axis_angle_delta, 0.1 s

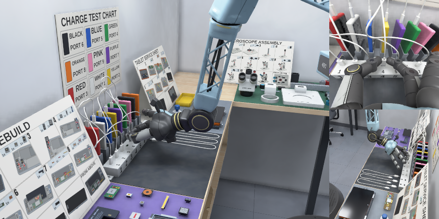R 830 42 88, 88 -28 -39, -28 -96 7, 9, tips 0 -18 175, 30 122 160, 0 15 177, -30 126 155. Base. Camera 640 1054 574, 7 -93 -36, -100 -8 1

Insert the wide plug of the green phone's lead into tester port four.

position: 1.0 -0.3 -0.7; rotation: 0.68 0.71 0.21 0.1; gripper: 0.0; thumb: 0.0 2.3 -1.0; index: 0.0 0.4 -0.3; middle: 0.0 -3.6 -2.0; ring: 0.0 0.0 0.0
base: 0.0 0.0 0.0
